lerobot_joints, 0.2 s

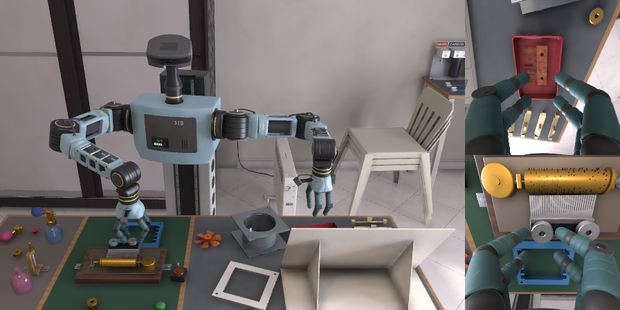R joints 99 17 -102 86 -81 81 -33, 482 -22 883, 0 0 -100, 18 -98 0, 32, tips 18 -25 131, 19 24 131, -19 24 131, -19 -24 131. L joints 102 116 -92 111 88 -100 16, 275 551 920, 0 0 -100, -94 -35 0, 31, tips 19 23 131, 19 -24 131, -19 -23 131, -19 23 131. Torso joints 623. Base. Camera 1536 478 1733, -88 -15 -45, -17 99 0
{"right_j1.pos": 98.9, "right_j2.pos": 17.2, "right_j3.pos": -102.4, "right_j4.pos": 86.1, "right_j5.pos": -80.9, "right_j6.pos": 80.6, "right_j7.pos": -32.9, "right_grip.pos": 29, "right_thumb_x.pos": 18.3, "right_thumb_y.pos": -24.6, "right_thumb_z.pos": 131.0, "right_index_x.pos": 18.6, "right_index_y.pos": 24.1, "right_index_z.pos": 131.0, "right_middle_x.pos": -18.6, "right_middle_y.pos": 23.9, "right_middle_z.pos": 130.9, "right_ring_x.pos": -18.6, "right_ring_y.pos": -24.3, "right_ring_z.pos": 131.3, "left_j1.pos": 102.2, "left_j2.pos": 116.1, "left_j3.pos": -92.4, "left_j4.pos": 111.1, "left_j5.pos": 87.9, "left_j6.pos": -99.9, "left_j7.pos": 15.6, "left_grip.pos": 28, "left_thumb_x.pos": 18.6, "left_thumb_y.pos": 23.4, "left_thumb_z.pos": 131.3, "left_index_x.pos": 18.6, "left_index_y.pos": -23.6, "left_index_z.pos": 130.9, "left_middle_x.pos": -18.6, "left_middle_y.pos": -23.5, "left_middle_z.pos": 131.0, "left_ring_x.pos": -18.6, "left_ring_y.pos": 23.3, "left_ring_z.pos": 131.2, "t1.pos": 623.4, "forward.pos": 0.0, "left.pos": 0.0, "turn_left.pos": 0.0}

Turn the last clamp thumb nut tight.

{"right_j1.pos": 98.9, "right_j2.pos": 17.2, "right_j3.pos": -102.4, "right_j4.pos": 86.0, "right_j5.pos": -80.8, "right_j6.pos": 80.7, "right_j7.pos": -33.0, "right_grip.pos": 27, "right_thumb_x.pos": 18.3, "right_thumb_y.pos": -22.1, "right_thumb_z.pos": 131.0, "right_index_x.pos": 18.6, "right_index_y.pos": 21.5, "right_index_z.pos": 131.0, "right_middle_x.pos": -18.6, "right_middle_y.pos": 21.6, "right_middle_z.pos": 130.9, "right_ring_x.pos": -18.6, "right_ring_y.pos": -21.3, "right_ring_z.pos": 131.3, "left_j1.pos": 102.2, "left_j2.pos": 116.1, "left_j3.pos": -92.4, "left_j4.pos": 111.1, "left_j5.pos": 87.9, "left_j6.pos": -99.9, "left_j7.pos": 15.6, "left_grip.pos": 28, "left_thumb_x.pos": 18.6, "left_thumb_y.pos": 23.1, "left_thumb_z.pos": 131.3, "left_index_x.pos": 18.6, "left_index_y.pos": -23.4, "left_index_z.pos": 131.3, "left_middle_x.pos": -18.6, "left_middle_y.pos": -23.4, "left_middle_z.pos": 130.9, "left_ring_x.pos": -18.6, "left_ring_y.pos": 22.8, "left_ring_z.pos": 131.1, "t1.pos": 623.4, "forward.pos": 0.1, "left.pos": 0.0, "turn_left.pos": 0.0}
